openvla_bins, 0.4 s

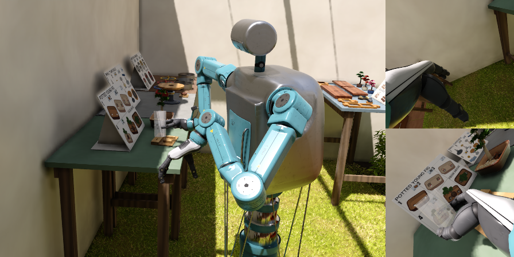R -158 -10 1911, -86 23 -45, -48 -11 87, 52, tips 16 12 124, 21 78 125, 4 79 125. L -48 165 1329, -3 95 30, 96 -6 29, 96, tips 15 12 123, 21 -106 124, 4 -106 125. Base. Camera 678, 4 -95 -30

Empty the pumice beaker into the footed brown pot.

134 169 99 160 104 128 98 128 128 128 128 128 128 128 128 128 128 128 128 128 128 128 255 128 128 128 128 128 128 128 128 128 128 128 128
